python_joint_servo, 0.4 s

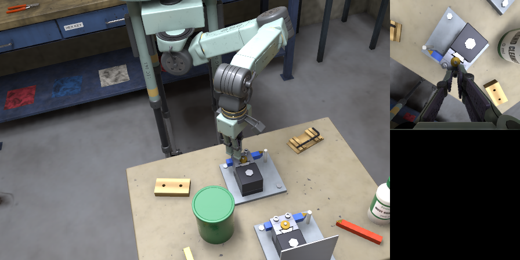R joints -72 113 75 102 65 99 -81, 668 128 102, 0 0 -100, 72 -69 0, 10. Torso joints 591. Base. Camera 1336 40 903, -69 -2 -72, 9 99 -11
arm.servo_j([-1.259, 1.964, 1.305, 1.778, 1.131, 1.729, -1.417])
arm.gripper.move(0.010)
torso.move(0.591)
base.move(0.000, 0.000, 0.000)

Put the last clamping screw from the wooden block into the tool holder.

arm.servo_j([-1.260, 1.960, 1.311, 1.783, 1.136, 1.723, -1.418])
